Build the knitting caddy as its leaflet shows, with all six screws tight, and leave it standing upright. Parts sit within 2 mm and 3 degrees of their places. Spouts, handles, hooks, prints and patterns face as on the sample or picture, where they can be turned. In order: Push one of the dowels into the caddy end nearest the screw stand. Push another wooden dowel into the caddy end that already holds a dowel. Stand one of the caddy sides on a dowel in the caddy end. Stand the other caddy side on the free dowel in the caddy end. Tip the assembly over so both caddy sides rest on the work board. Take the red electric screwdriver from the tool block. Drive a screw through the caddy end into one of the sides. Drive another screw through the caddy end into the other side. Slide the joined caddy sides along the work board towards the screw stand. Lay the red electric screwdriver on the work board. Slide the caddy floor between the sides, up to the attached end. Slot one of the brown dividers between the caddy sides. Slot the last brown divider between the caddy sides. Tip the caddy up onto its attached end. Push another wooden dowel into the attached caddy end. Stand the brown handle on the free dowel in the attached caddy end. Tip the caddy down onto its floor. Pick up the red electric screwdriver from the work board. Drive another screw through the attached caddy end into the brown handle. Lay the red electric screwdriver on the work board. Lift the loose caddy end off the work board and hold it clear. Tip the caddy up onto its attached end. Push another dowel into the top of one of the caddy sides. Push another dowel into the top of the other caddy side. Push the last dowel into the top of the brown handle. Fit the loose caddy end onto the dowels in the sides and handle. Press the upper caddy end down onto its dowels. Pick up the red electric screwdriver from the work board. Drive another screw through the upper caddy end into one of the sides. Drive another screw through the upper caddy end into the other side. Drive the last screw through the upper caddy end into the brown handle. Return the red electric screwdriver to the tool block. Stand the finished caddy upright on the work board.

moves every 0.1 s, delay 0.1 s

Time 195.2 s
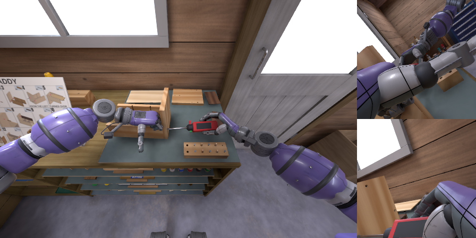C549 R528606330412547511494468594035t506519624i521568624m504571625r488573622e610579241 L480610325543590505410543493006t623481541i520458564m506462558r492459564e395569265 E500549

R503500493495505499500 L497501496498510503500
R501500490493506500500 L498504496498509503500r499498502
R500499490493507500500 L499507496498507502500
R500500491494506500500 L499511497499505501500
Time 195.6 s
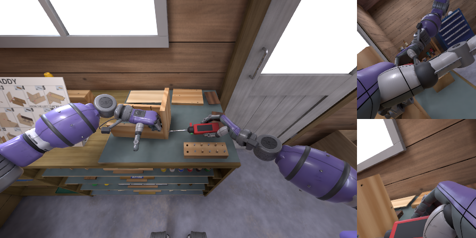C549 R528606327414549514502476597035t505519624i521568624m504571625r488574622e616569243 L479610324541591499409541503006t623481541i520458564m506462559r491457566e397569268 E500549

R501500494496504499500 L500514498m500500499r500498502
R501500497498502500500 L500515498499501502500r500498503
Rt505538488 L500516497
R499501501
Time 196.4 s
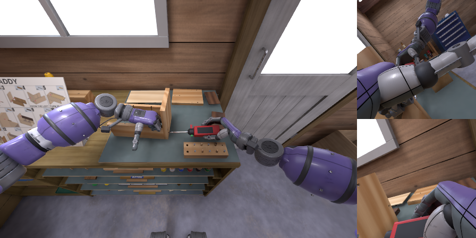C549 R528606325415550516506479598035t504519623i521567624m505571625r488575622e618565245 L479610325541591499409541504006t623481541i520458564m506461559r492457567e398569269 E500549

R501499500497502502500 Lm500501499r499497503
R502499499495504504500
R503500499495505505500
R503500499495504505500 Lm500501500
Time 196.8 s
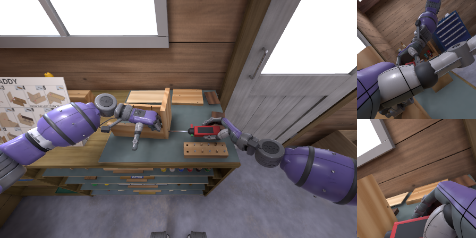C549 R529606325413546517512485598035t504519623i521567624m505571625r488575622e618564245 L479610325541591499409541504006t623481541i520458564m506460560r491456567e398569269 E500549

L501516497
R500500500
L501516497
Lr499497503
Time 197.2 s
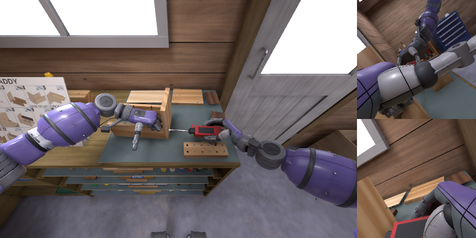C549 R529606324412545518514488598035t504519623i521567624m505571625r488575622e619564244 L479610325541591499409541504007t623481541i520458564m506460560r491456568e398569269 E500549

hold
Lm500501500
hold
R500498502
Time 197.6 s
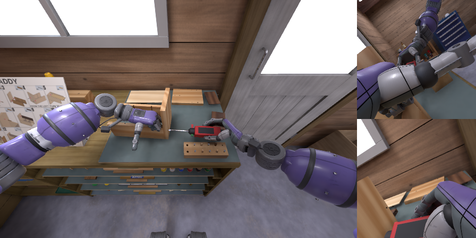C549 R529606324412545518514488598035t504519623i521567624m505571625r488575622e619564244 L479610325541591499409541504007t623481541i520458564m506459560r491455568e398569269 E500549

hold
hold
Lm500501500r499497503
hold
hold
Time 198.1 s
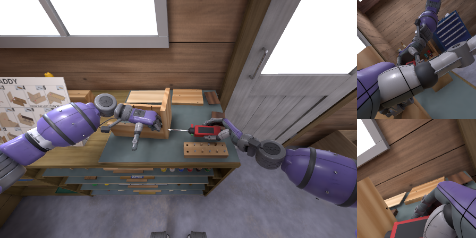C549 R529605325412545518514488598035t504519623i521567624m505571625r488575622e619564244 L479610325541591499409541504007t623481541i520458564m506459560r491455568e398569269 E500549

R500499501
R499499501t508537489i500482494r499494499
R498500501 Lm500501500
R497501501
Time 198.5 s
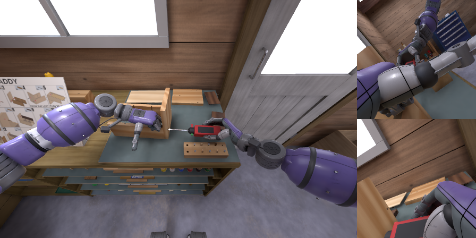C549 R528605325412545518514488598035t504519623i521567624m505571625r487575622e619564245 L479610325541591499409541504007t623481541i520458564m506459560r491455568e398569269 E500549

R497500501
R498500501
hold
Lm500501500
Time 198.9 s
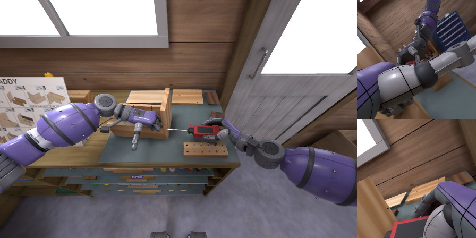C549 R528605325412545518514488598035t504519623i522567624m505571625r487575622e618563245 L478610325541591499409541504007t623481541i520458564m506458560r491455568e398569269 E500549

hold
Lr499497503
hold
R500500501 Lm500501500
R501500501
R502500501 Lm500501500
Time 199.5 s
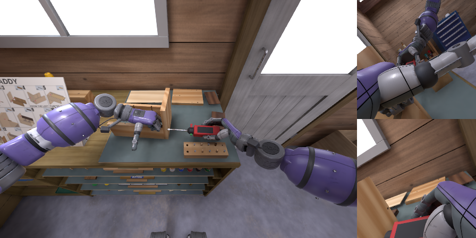C549 R528605325412545518514488598035t504519623i522567624m505571625r487575622e619563245 L478610325541591499409541504008t623481541i520458564m506458560r491454569e398569269 E500549

R503500501
R503501501
R502501501
Lm500501500r499497503
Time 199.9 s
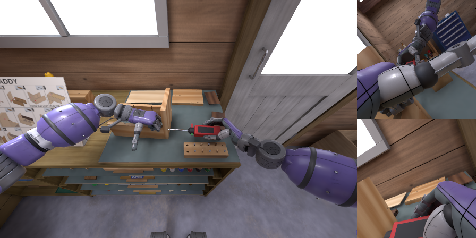C549 R529605324412545518514488598035t505519623i522567624m505571625r487575622e619564244 L479610325541591499409541504008t623481541i520458564m506457560r491454569e398569269 E500549

hold
hold
Lm500501500
R501500501
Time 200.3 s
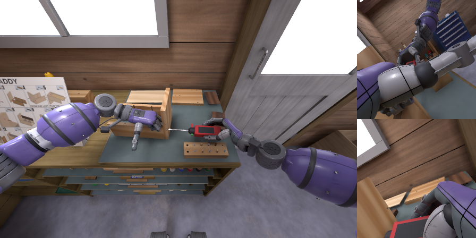C549 R529605325412545518514488598035t505519623i522567624m505571625r487575622e619564244 L478610325541591499409541504008t623481541i520458564m506457560r491454569e398569269 E500549

Lm500501500
hold
hold
hold
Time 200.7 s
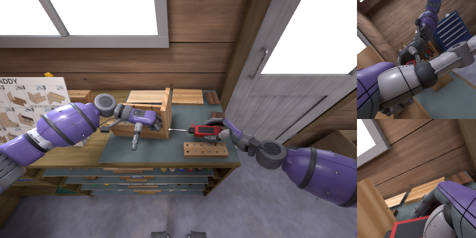C549 R529605324412545518514488598035t505519623i522567624m505571625r487575622e619563244 L478610325541591499409541504008t623481541i520458564m506457560r491454570e398569269 E500549

hold
R501501500 Lm500501500
Lr499497503
hold
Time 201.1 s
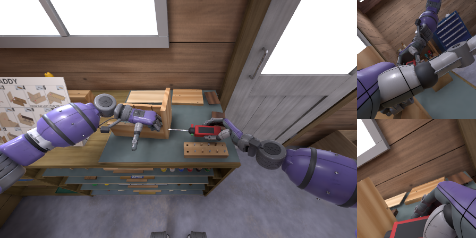C549 R529605324412545518514488598035t505519623i522567624m505571625r487575622e619564244 L478610325541591499409541504008t623481541i520458564m506456560r491454570e398569269 E500549

Lm500501500
hold
Lm500501500
R500500501
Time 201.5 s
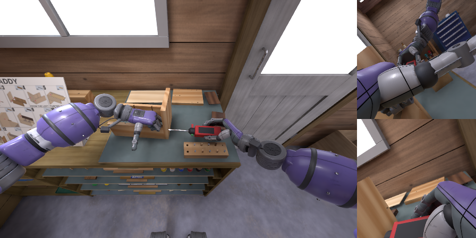C549 R529605324412545518514488598035t505519623i522567624m505571625r487575622e619564244 L478610325541591499409541504009t623481541i520458564m506456560r491453570e398569269 E500549

Lm500501500
R498499501
R497499501
R497500502 Lm500501500
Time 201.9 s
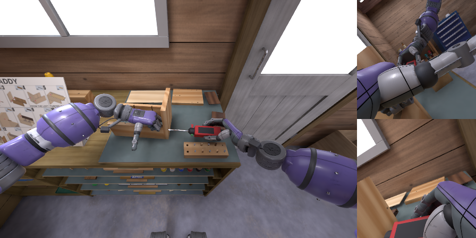C549 R528605324412545518514488598035t505519623i522567624m505571625r487575622e619563245 L478610325541591499409541504009t623481541i520458564m506456560r491453570e398569269 E500549

hold
hold
hold
R498500501t507537489i499481493m500487495r501494499
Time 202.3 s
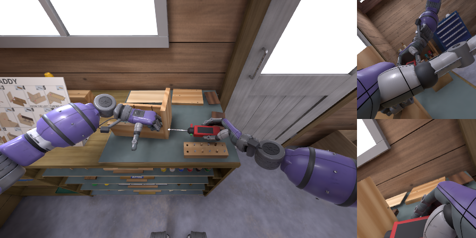C549 R528605324412545518514488598035t504519623i522567624m505571625r487575622e619563245 L478610325542591499409542504009t623481541i520458564m506456560r491453570e398569268 E500549

Lr499497503
R497500500 L505515497m500501500
R496500500
R495501500 L506515497
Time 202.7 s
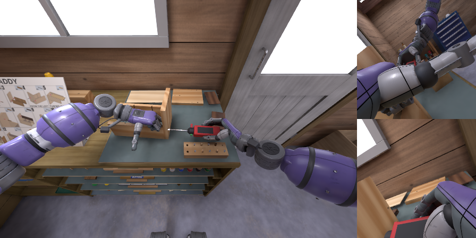C549 R528605324413545518514488598035t503518623i521566624m504570624r487575622e619563245 L478610325542591499409542504009t623481541i520458564m506456560r491453570e398569269 E500549

R494501500499500501500
R493501500t510538489i499483494m500488496 L507515497
R492500499 Lm500500501r499497502
R491501499 L508515497
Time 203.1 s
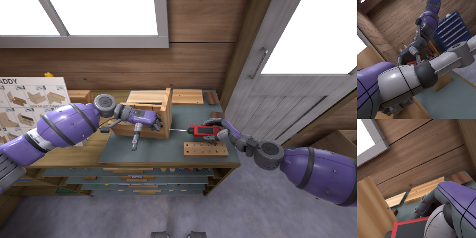C549 R528605325413545519515488598034t502518623i521566624m504570624r487575622e619563246 L479610325542591500409542503009t623481541i520458564m506456560r491453570e398569268 E500549

R491501499 Lm500500501
R490501499t516540488i499485496m500490498 L508515497m500500501
R489500499 L509515497
R488500499 L509515497m500500501r499498502
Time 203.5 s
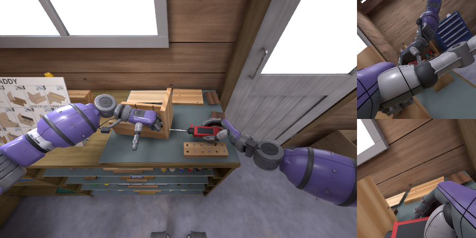C549 R527606324413546519516488598035t502519623i520566624m504571624r487575622e618563246 L479610325542591500409542503009t623481541i520458564m506456559r491453570e398570268 E500549

R487500498 L510515497
R486501498
R485501499 L510515497
R485501499
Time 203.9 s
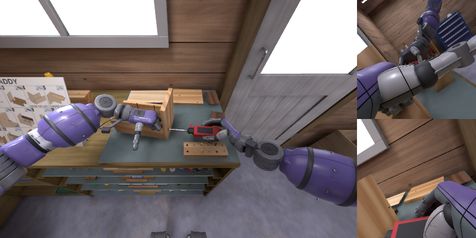C549 R527606324413546519516488598035t503519623i520567624m504571624r487575622e618563247 L479610326543590500410543503009t623481541i520458564m506456559r491453569e398570269 E500549

R500500501500500500500 L500501501500500500500m500500501r500499502
hold
hold
Rt508538487i500480493m501488496
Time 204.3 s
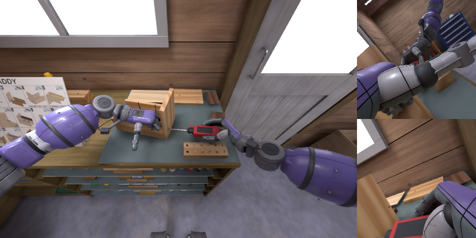C549 R528606324414546519516488598036t508520624i520569625m504572625r487574622e619562246 L479610325544590501410544502009t623481541i520458564m506456559r491452571e398570267 E500549

hold
Lr499499501
hold
Rt507538487
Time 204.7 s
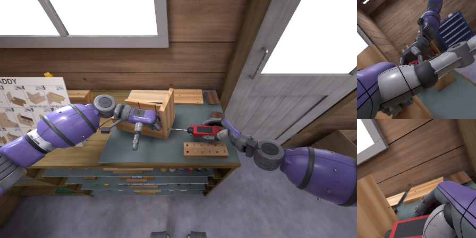C549 R528606324414546519516488598035t507519624i521568625m505571625r488574622e619562246 L479610326543590501410543502009t623481541i520458564m506456559r491452571e398570268 E500549

L501503499r500499501
R499500500 L500505499
L499507499
R500501500 L499508499
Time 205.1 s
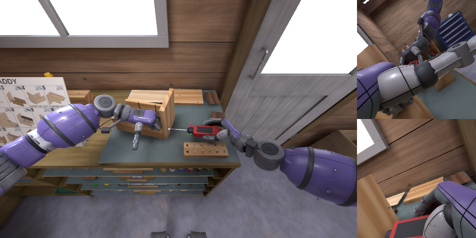C549 R528606324413546519516488598035t507519624i521568625m505571625r488574622e619563246 L479610326543590501410543503009t623481541i520458564m506456560r491452571e398570268 E500549

Rt506538487 L499510499r500499501
R501500501
L499510499
Lr499499501
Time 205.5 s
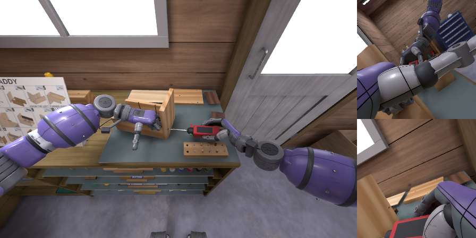C549 R528606325413546519516488598035t506520624i521568625m505572625r488575622e619563246 L479610326544590501410543503009t623481541i520458564m506455560r491451572e398570268 E500549

hold
hold
Lr500499501
hold
Rt505538487r501494499
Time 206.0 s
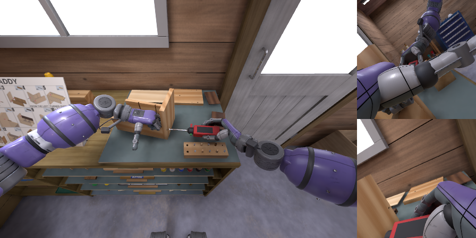C549 R528606325413546519516488598035t506520624i521568625m505572625r488575622e619563246 L478610326544590502410543503009t623481541i520458564m506455560r490450573e398570268 E500549

L499510499r499499501
R500500500
L498510500m500501500
R501500500 Lr500499501
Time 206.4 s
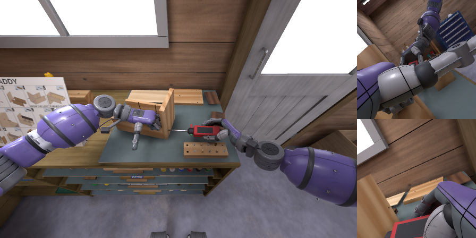C549 R528606324413546519516488598035t504520623i521568625m505572625r488576622e619563246 L478610326544590501410543503009t623481541i520458564m506455560r490450573e398570268 E500549

L498510500m500501500r500499501
hold
R502500500 L497508501
R504500500 L497505501m500501500r499499501
